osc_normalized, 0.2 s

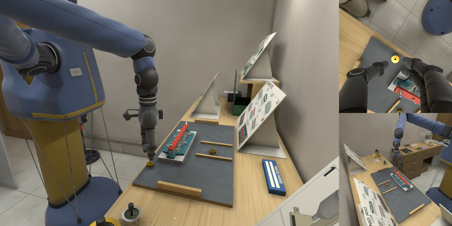R 718 -334 81, -1 1 -100, -51 86 1, 32, tips 0 -28 177, 15 27 178, -15 26 179. Base. Camera 994 -902 428, -31 90 -31, 95 32 -2

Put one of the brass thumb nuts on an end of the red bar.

[-0.001, -0.007, -0.084, 0.009, 0.005, 0.033, 0.58, 0.000, 0.000, 0.000, 0.000, 0.000, 0.000, 0.000, 0.000, 0.000, 0.000, 0.000, 0.000]
